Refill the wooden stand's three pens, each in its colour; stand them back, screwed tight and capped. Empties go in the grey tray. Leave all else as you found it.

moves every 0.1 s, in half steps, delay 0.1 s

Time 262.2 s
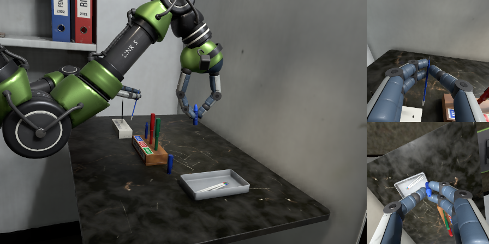C517 R511542408500600500401500489000t500491645i512510647m488506645e440544372 L465559515587523544546498411000t500509645i512492647m488491647e356557438

L607444420478484536500
L598460438481486531500
L579488465486490521500
L559512488
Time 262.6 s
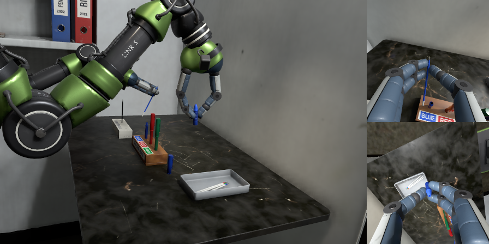C517 R511542408500600500401500489000t500491645i512510647m488506645e440544372 L481552503576545547554499416000t500509645i512492647m488491647e360558447

L535520499
hold
Lt500497499i500504497m500504498
hold
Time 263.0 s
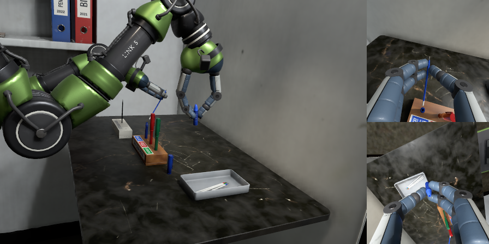C517 R511542408500600500401500489000t500491645i512510647m488506645e440544372 L487554502573549548555498417000t500509645i512492647m488491647e366558451

hold
hold
L490500495499498498500
L481502491
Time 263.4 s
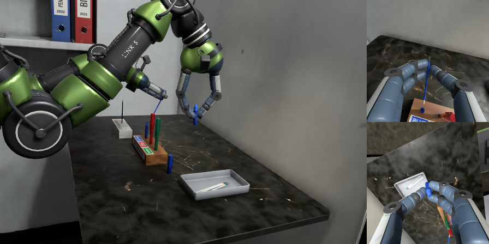C517 R511542408500600500401500489000t500491645i512510647m488506645e440544371 L488554502573549547555498417000t500509645i512492646m488492646e366558451

L477504488499498496500
L482506491
L489506493
L494506495500500500500
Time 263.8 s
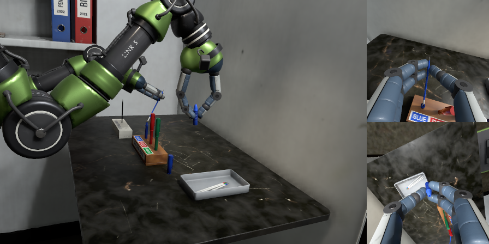C517 R511542408500600500401500489000t500491645i512510647m488506645e440544372 L485555501574548548556497417000t500509645i512492646m488492646e363558449

L497508497
L499508498
L503506501
L503502503
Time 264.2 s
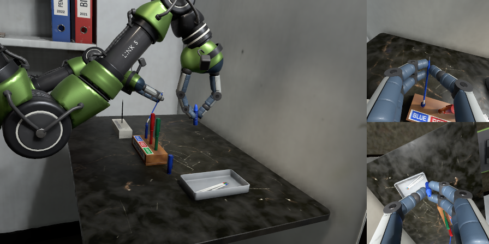C517 R511542408500600500401500489000t500491645i512510647m488506645e440544372 L485557501574548548556497417000t500509645i512492646m488492646e362558449

L500498500505500494500
L492496496509500489500
L486496490512500484500
L484494488513500481500
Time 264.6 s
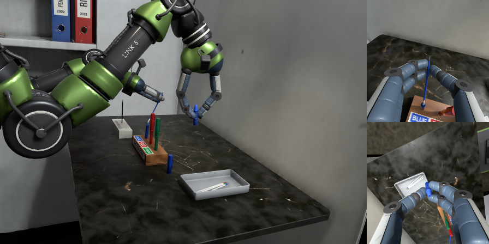C517 R511542408500600500401500489000t500491645i512510647m488506645e440544372 L485557501575544549556497417000t500509645i512492646m488492646e361558449

L481494487512500479500
L481496487512500479500
L481498487513500481500
L481498487515500481500i500503500
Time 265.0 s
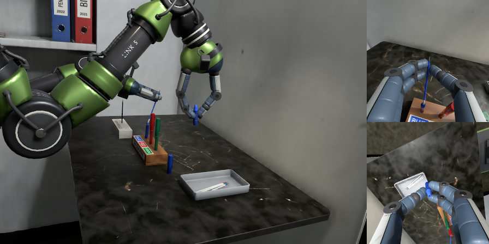C517 R511542408500600500401500489000t500491645i512510647m488506645e440544372 L482556499579533551555497417000t500509645i512492646m488492646e355558445

L481498487515500481500
L481498487515500481500
L482498489512500479500
L480500490512500479500
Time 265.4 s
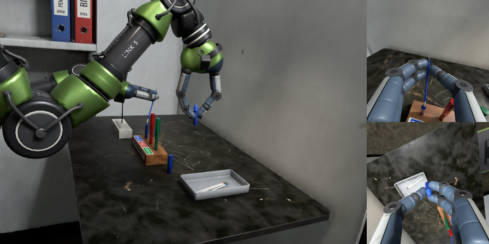C517 R511542408500600500401500489000t500491645i512510647m488506645e440544372 L480555497582521553555497416000t500509645i512492647m488492646e349557442

L480500490512500479500
L479502488513500481500
L481502487513500481500
L481504487513498481500i500504498m500503499
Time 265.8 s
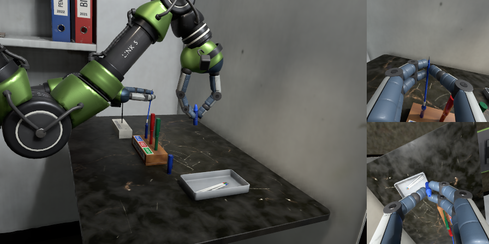C517 R511542408500600500401500489000t500491645i512510647m488506645e440544372 L477555496584509554554496416000t500509645i512492647m488492646e345556440

L486508490510498486500
L490510495
L495508497
L497506499
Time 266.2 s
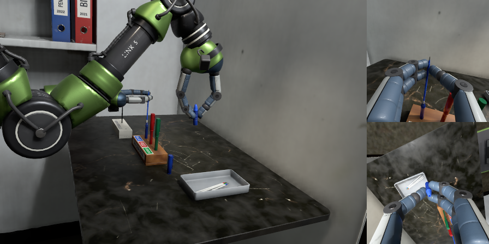C517 R511542408500600500401500489000t500491645i512510647m488506645e440544372 L475556494584500555555497416000t500509645i512492647m488492647e342555439

hold
hold
hold
L497516499
L497536499
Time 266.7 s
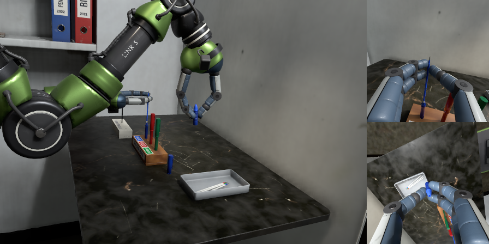C517 R511542408500600500401500489000t500491645i512510647m488506645e440544372 L475557494584500555555497416000t500509645i512492647m488492647e342555439

L497560499
L499570498500502500500
L499570498
L499560498
